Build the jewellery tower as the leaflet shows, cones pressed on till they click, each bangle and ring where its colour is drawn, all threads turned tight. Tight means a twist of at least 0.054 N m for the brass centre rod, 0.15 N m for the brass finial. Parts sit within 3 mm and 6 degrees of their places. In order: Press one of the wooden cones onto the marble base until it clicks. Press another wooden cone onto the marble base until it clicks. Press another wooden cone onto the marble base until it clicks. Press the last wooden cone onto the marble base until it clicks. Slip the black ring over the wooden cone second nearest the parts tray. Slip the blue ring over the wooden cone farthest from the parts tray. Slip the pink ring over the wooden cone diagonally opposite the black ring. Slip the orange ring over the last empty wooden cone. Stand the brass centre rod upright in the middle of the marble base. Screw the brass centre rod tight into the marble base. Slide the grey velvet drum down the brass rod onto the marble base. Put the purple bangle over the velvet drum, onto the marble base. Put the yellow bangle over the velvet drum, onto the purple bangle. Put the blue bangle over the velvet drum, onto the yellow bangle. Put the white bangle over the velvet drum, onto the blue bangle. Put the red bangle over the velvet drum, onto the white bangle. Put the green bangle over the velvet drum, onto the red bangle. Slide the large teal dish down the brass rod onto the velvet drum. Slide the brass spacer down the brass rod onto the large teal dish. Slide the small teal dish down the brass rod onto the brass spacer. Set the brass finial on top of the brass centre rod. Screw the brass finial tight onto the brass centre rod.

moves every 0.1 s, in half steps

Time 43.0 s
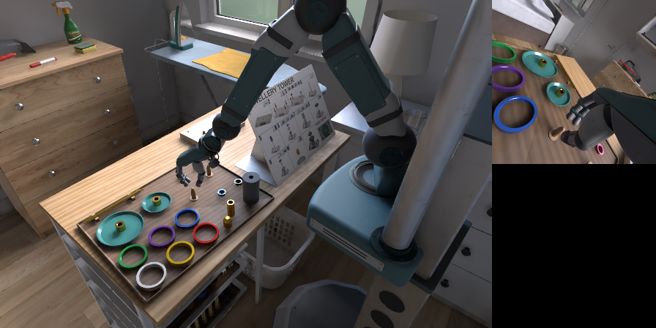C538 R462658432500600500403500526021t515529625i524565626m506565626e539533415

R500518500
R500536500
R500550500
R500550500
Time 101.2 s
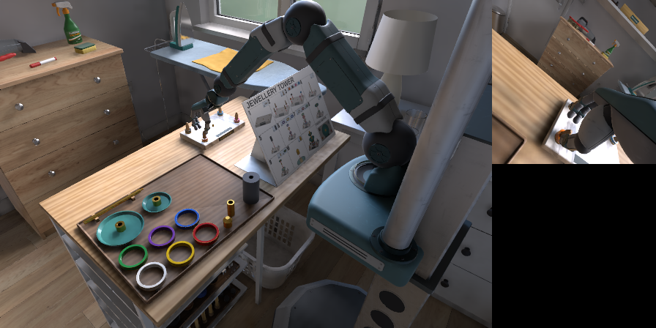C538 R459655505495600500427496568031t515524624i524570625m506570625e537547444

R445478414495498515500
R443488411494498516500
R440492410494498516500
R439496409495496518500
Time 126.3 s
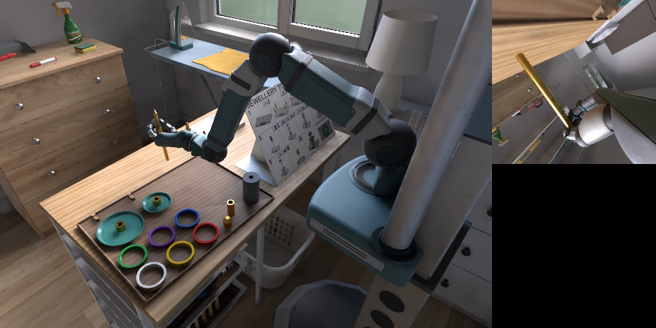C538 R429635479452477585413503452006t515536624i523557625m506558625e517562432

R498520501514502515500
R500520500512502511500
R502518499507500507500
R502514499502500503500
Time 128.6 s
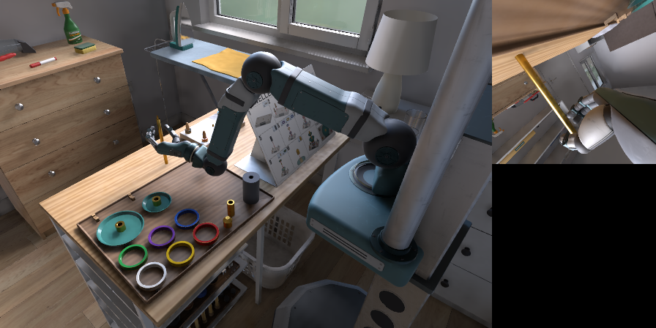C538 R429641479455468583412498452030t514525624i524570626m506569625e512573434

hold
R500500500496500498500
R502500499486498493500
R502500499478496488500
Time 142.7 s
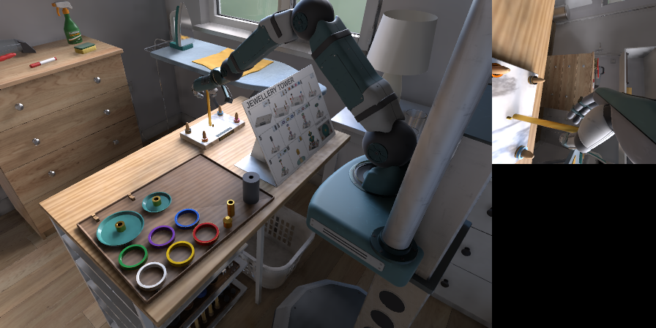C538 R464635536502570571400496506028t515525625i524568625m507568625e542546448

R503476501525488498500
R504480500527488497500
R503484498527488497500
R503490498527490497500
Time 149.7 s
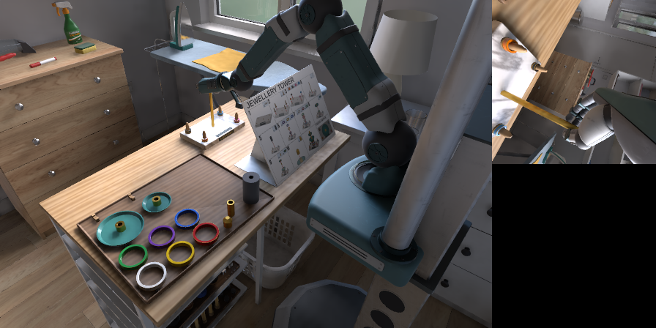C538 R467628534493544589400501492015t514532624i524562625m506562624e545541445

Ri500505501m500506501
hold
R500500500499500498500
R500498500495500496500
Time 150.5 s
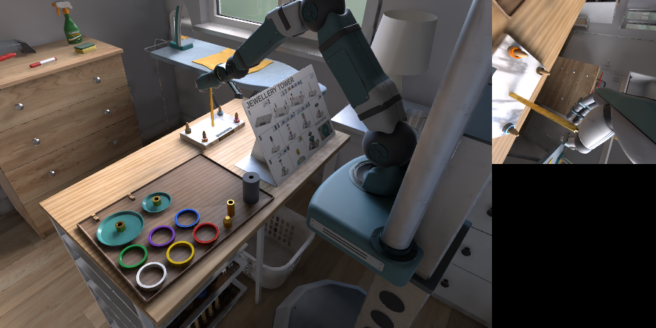C538 R467626534500556583401513491024t515527624i524566626m506567625e546540444

R495470503468498466500
R495466503470492460500
R497466502474486455500
R498468501476476451500
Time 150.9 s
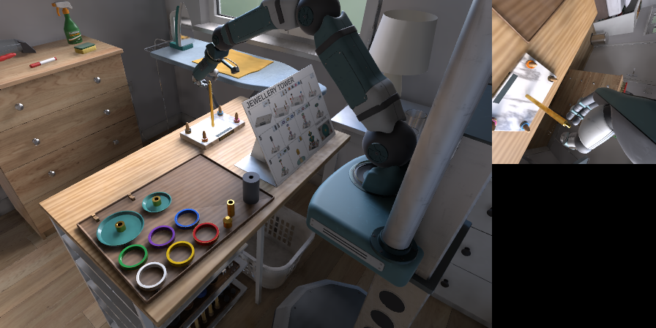C538 R467620534513569571410539479025t515527624i524566626m506567625e544542445

R499472503479468449500
R499482503481456448500
R501494502483442447500
R504514502484426449500
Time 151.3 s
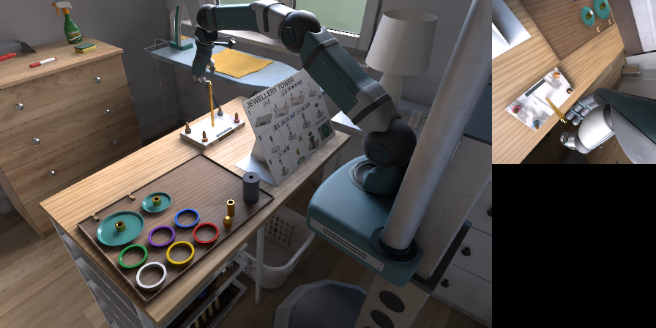C538 R467616534515572568443563447025t515527624i524566626m506567625e536555452

R507530503484412453500
R509540503487402461500
R509538503491398470500
R509526503493408481500
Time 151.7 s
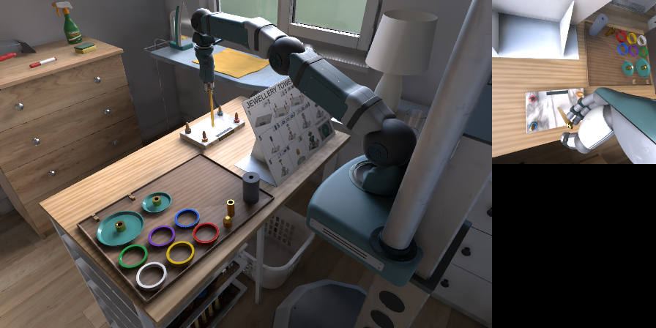C538 R467623535488576564508565424025t515527624i524566626m506567625e530572459

R509514503495420489500
R507506503498438494500
R504502502501456497500
R501500502499476498500
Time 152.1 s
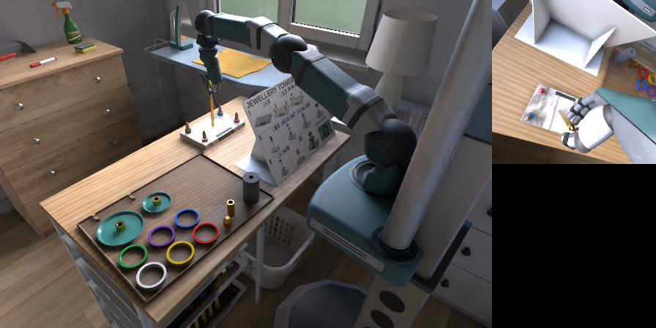C538 R468625535467578554540563433025t515527624i524566626m506567625e531571460

R500500500
R500500500500500500500
hold
hold
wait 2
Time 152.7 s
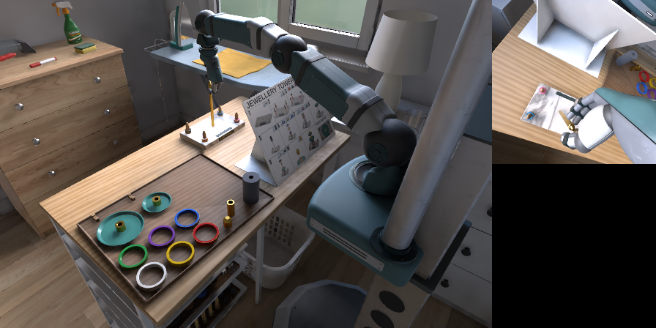C538 R468625535466578553541563434025t515527624i524566626m506567625e532571460

R499500498
hold
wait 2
Rt501504501i500494500m500495500
hold
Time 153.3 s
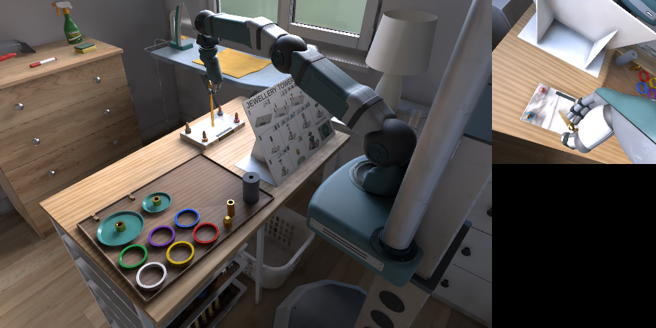C538 R467625535466578553541563434023t515527624i524565626m506566625e531571460

Ri500493500m500495500
Rt500505500i500495500m501500500
Rt500506499i499499499
Rt500506500i499499499
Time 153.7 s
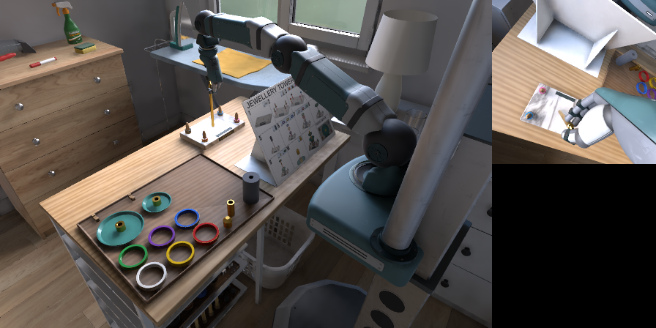C538 R467625535467578553541563434014t515533625i525561626m506563626e531571460

Rt500501500i499496499m500499500
Rt500505498i499492498m500495498
Rt501511496i498489497m499493497
Rt501516494i498489496m499491496
R500498500501508502500m500492497
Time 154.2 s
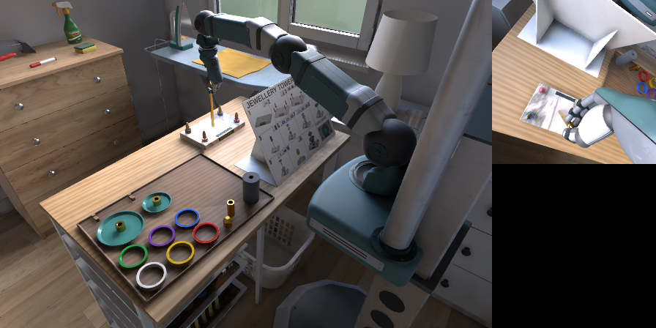C538 R467625535467578553540563433009t515535624i524559626m505560624e531571460

R499500498501524502500t501510497i498492498m500496499
R498500497502542503500
R496500498502562506500
R493500497505582511500t502512496i498492497m501496498
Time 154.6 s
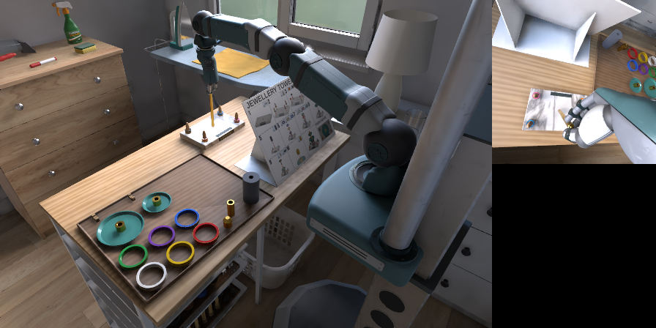C538 R467625535485577562513564424010t514534624i524559626m505560625e530572460

R493500497505600516500t502514495i498491497m501495498
R492500498505610523500t503515495
R493500500504612528500
R494498502503614531500t505515495
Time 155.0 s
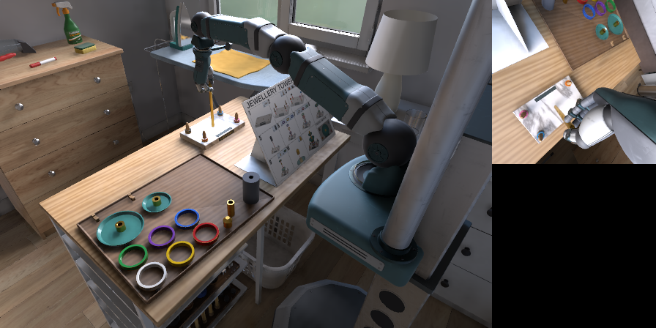C538 R468625534523576561447562442009t513535624i525557626m506560625e530571458

R492498503499614536500
R492496505497614540500t505515495i497491497m500493497
R494494509494614542500
R495494510489614543500m500492496
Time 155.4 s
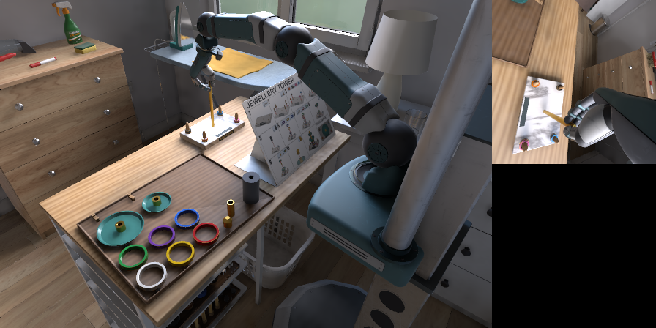C538 R467625534539587529408540503004t516538623i525556625m506560625e533564457

R498492511486612545500
R503494512480612544500
R506496513477612541500
R508496512473610539500
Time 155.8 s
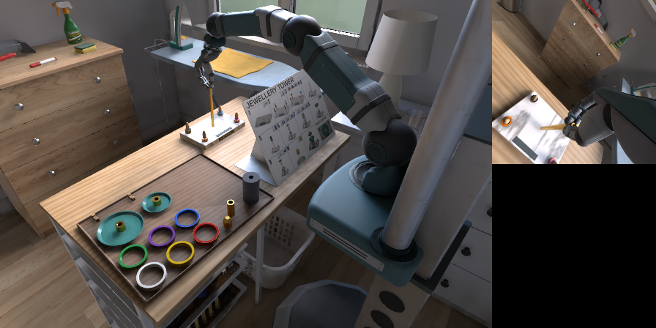C538 R467625535518598489430521568002t517539623i524554625m506558624e538558457

R509498511470610538500t499511496i499495498
R510500508465610534500
R512500504463610531500
R511502502461610525500t499511496m500496499
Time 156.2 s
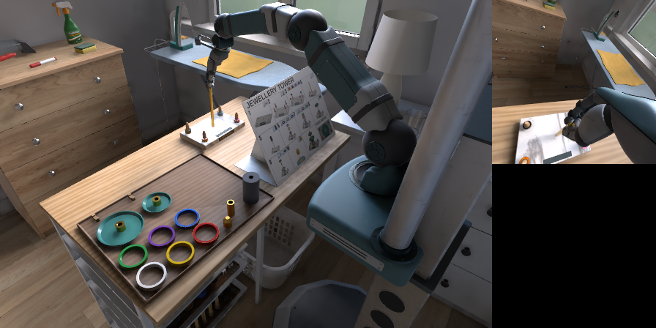C538 R468625535476591467491532594005t517536624i524554625m506559624e541555457

R512504500459610522500t499509497i499497499m500496500
R509506496459610517500t500511496i499496498m500495499
R507504493461610513500t501514495m500494498
R505504490462610508500t501517494i498495498m500492497
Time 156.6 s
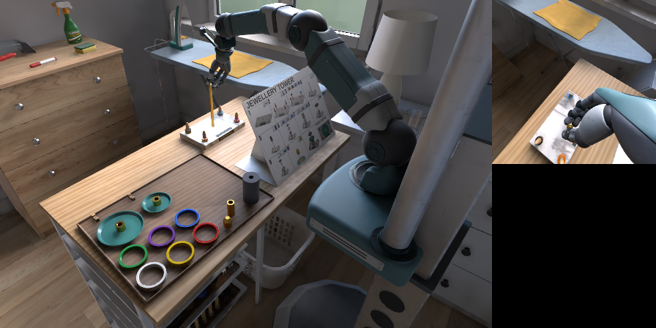C538 R468625536441578477552558563009t515533625i524552624m506562624e542556458

R500502488464610504500m500492498
R497502488469610501500
R494502487474610500500t504518494
R492502488480602499500
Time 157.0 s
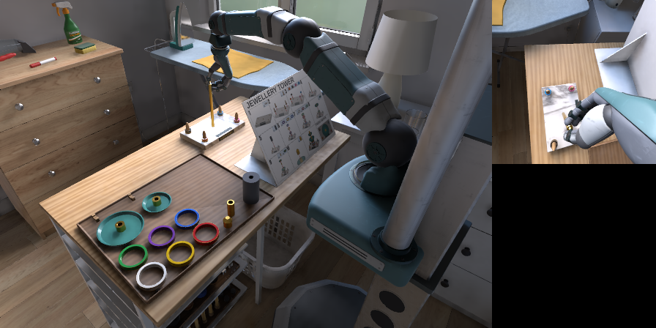C538 R469625535435575512576565496010t511533624i523552624m507563625e538560459

R489504490486590497500
R490504492492572498500t508518495
R491504497494554499500
R492504498497534499500m499490496
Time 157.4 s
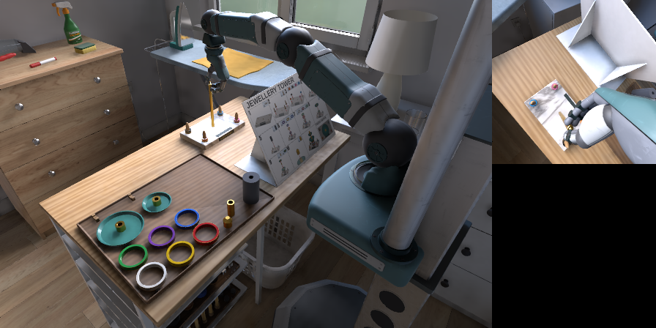C538 R468625535448578535566562458009t511533624i523552624m507563625e535566460

hold
R493504500501504502500
Rt509518494
hold
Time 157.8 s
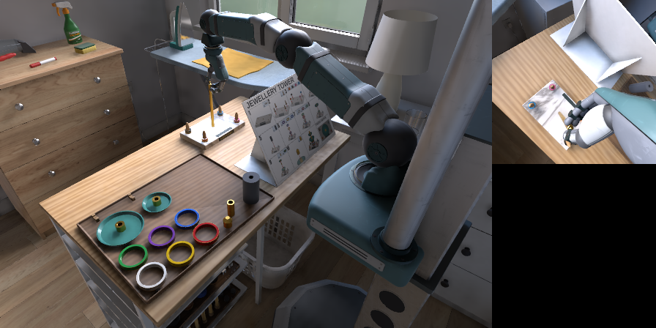C538 R468625535450578537564562454009t513533625i523552624m507563625e534567460

Rt504509498i500498499m499495498
Rt498500500i500499500m500499500
Rt498498500i500502500m500502500
Rt499496500i500504500m501505500
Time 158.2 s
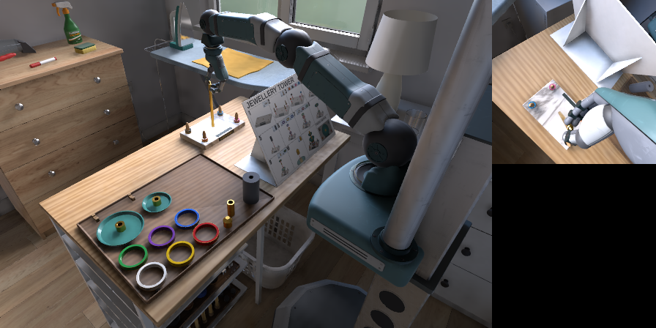C538 R468625535450578537564562454012t512531625i523554624m507563625e534567460

Rt501494499i500512500m500509500
R496502500t502495500i501514501m500505500
Rt502498500i500514501m499500500
Rt502500500i500506501
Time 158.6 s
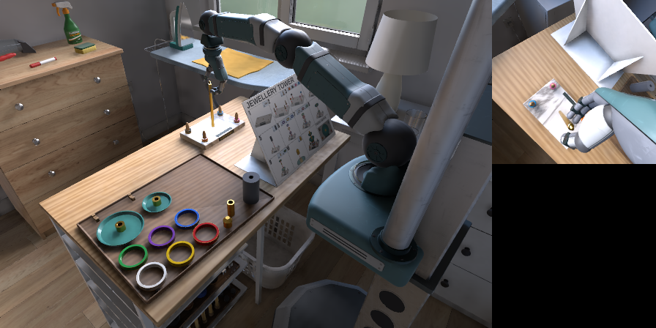C538 R467625535449578537564563455027t514526625i524569625m507568625e534567460

R501500502501490502500i500500501
R501500502503476501500i500497500
R502500503503458501500
R503500505506438501500
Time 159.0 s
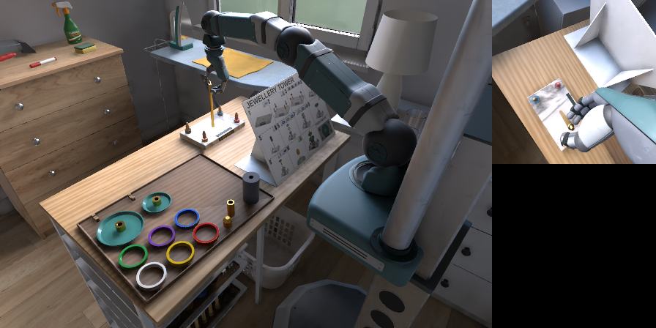C538 R467625535442577526572563471025t515527624i524567625m506567625e535566460

R503500505511420502500
R503500505517404504500
R504498507523396502500
R503500508526392500500
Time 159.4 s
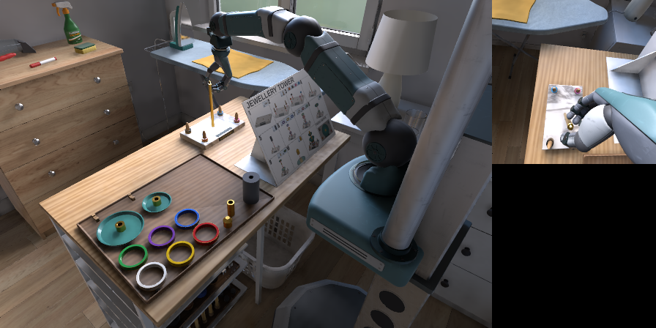C538 R468625535435575492570564531025t515527624i524567625m506567625e539559459

R500498507531390497500
R497498507534390494500
R496496505537390491500
R493496504539390487500
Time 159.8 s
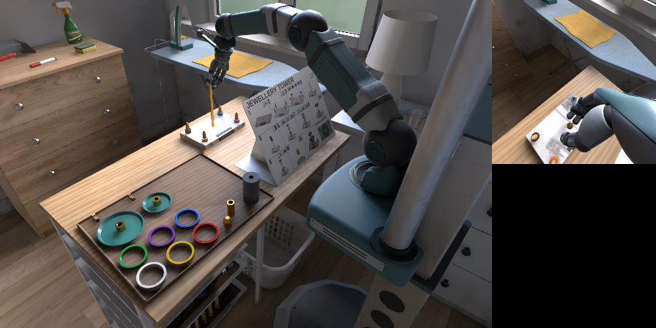C538 R468625535457584467525547585025t515527624i524567625m506567625e542556458

R491496501540390481500
R489496498540390477500
R488496496538392473500
R488498493537392469500
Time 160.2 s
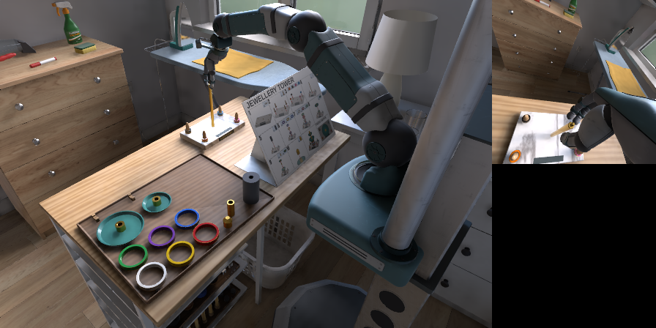C538 R467625535498597474458523588025t515527624i524567625m506567625e541556457

R487500491535390466500
R489500490531388463500
R491502489526388459500
R495504489522388457500
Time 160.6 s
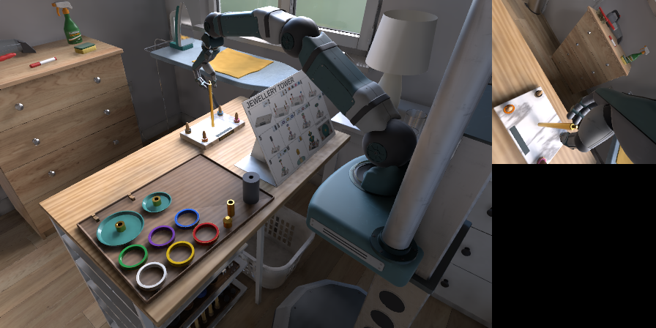C538 R467625535532594509412527538025t515527624i524567625m506567625e537559457

R497504488520388456500
R500504488515386457500
R503502491511386457500
R506502494507386460500
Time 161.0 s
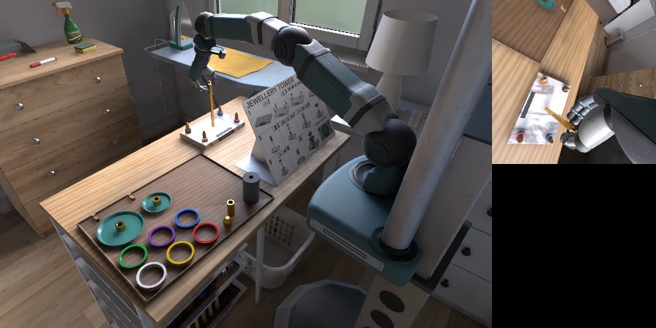C538 R467625534535580548421553469025t515527624i524567625m506567625e533565457

R508502497502386463500
R509502499500386467500
R508502502498386471500
R508500502495388474500
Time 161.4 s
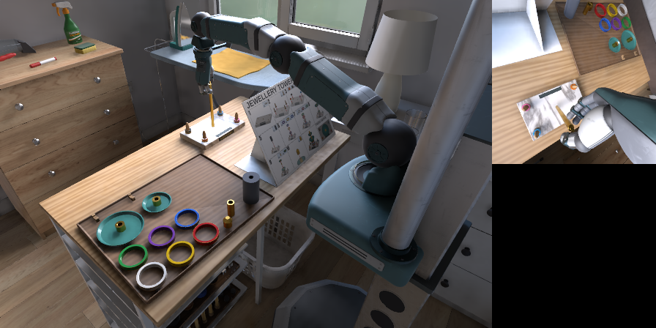C538 R467625534504575566481565427025t515527624i524567625m506567625e530571458

R509500503497394481500
R509502503496408486500
R508498502496426491500
R504500502498444494500
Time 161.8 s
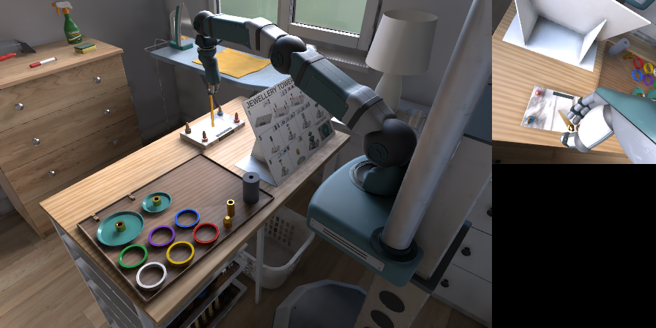C538 R467625535472578557533563430025t515527624i524567625m506567625e531571460

R501500502499466498500
R501498502500486500500
R500498500500496500500
R500500500
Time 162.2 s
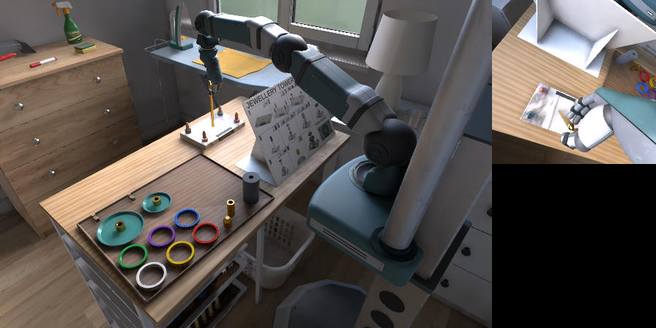C538 R467625535466578553541563434025t515527624i524567625m506567625e532570460

hold
Rt500505500i500496500m500496500
hold
Ri500496500m500495500
Rt500504500i500495500m500495500
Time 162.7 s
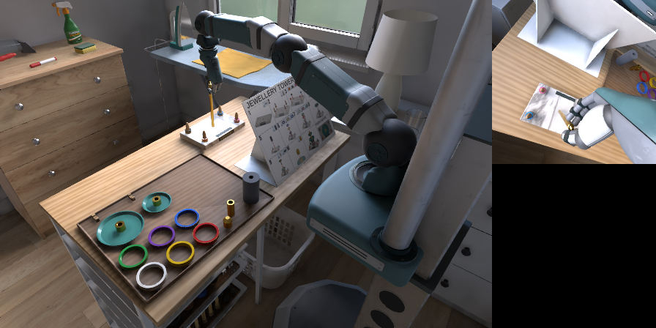C538 R467625535466578553541563434016t515531624i524563625m506563625e532570460

Rt500504500m500495500
Rt500504500i500499500m500495500
Rt500499500i500501500m500494500
Rm500493499
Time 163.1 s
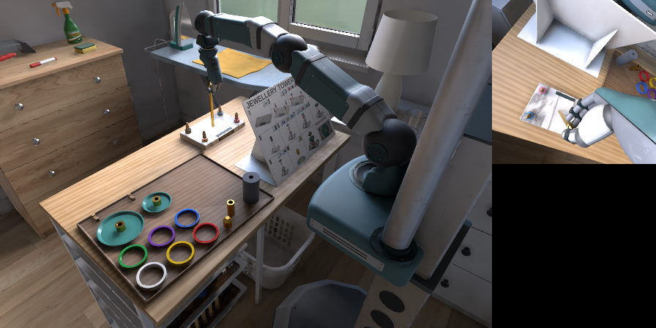C538 R467625535466578553541563434013t515532625i524562626m506560627e532570460

Rm500493499
Rm500492499
Rt500502500i500498500m500497499
Rt501508498i499496499m500495497
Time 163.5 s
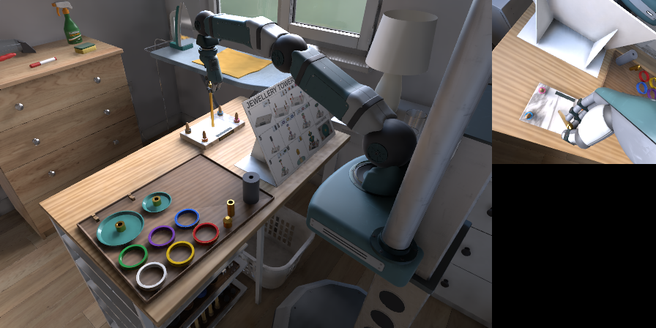C538 R467625534466578553541563434011t515533624i524561626m506557627e532570460

Rt501513496i499493498m500493495
Rt502516495i498492497m499491495
R501500502500508500500
R500500500501524502500i498491497
R497500499502544503500m500496498
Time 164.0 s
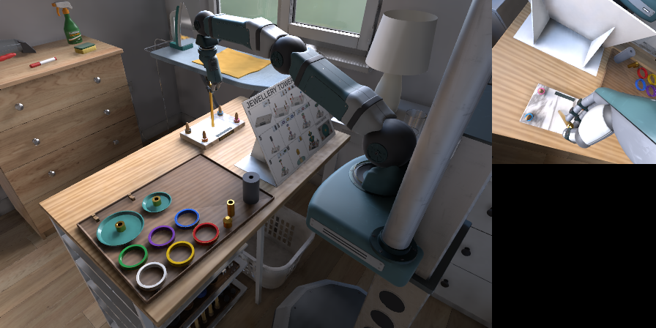C538 R467625535470578555536563431007t514535624i524561625m505553624e531571460

R496500498503562508500i499490497
R496500498505582511500
R494500499504600517500
R494500499505610523500t503515495i498492498m500495498
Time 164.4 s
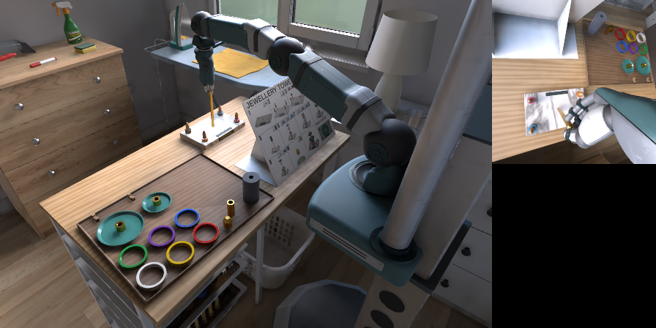C538 R467625534499576565490565425007t513534624i525560625m506553624e530573459

R494500499504614528500
R494500502502616532500
R493498504499616536500
R494498506497616540500
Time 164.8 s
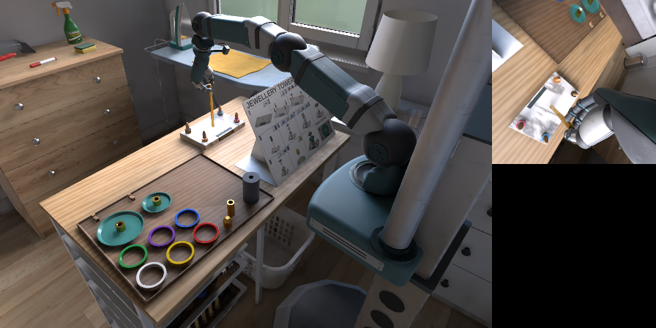C538 R467625534533579551427556461006t512535624i525560626m506554625e531568458

R497496507494614542500
R500496507489614543500t504515495i497492497m500492496
R500496507485614543500
R503496508480614544500t503512496i498492497
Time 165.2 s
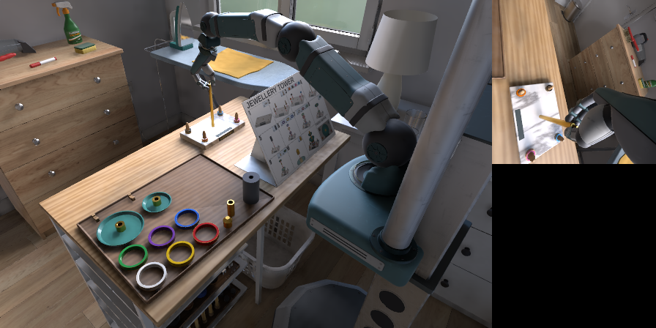C538 R467625535536592514409531529003t513538623i524559625m506553625e536561457

R505496508478614543500
R505498508474612541500
R507498507470610538500
R509500506465610534500
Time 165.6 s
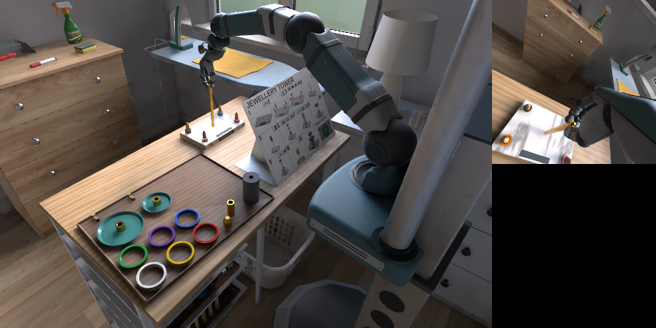C538 R468625535503597477450521584002t514538623i524558625m506552624e540556457

R509502503463612531500
R508502502461612528500t500512496i499494498m500495498
R506502498462610522500
R505502497461610518500t499514495
